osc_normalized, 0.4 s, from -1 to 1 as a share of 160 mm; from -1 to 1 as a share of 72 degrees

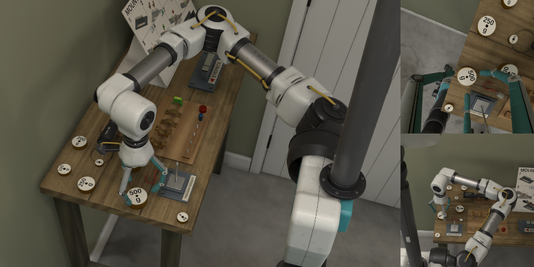R 467 -49 51, 0 0 -100, -14 -99 0, 72, tips 0 -43 200, 37 21 199, -37 21 199. Camera 179 623 1092, 13 -66 -74, -96 -28 8

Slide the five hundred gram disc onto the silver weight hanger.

[0.001, 0.005, -0.174, 0.000, 0.000, 0.000, 0.30, 0.000, 0.047, -0.002, -0.043, -0.024, 0.000, 0.043, -0.024, 0.000]
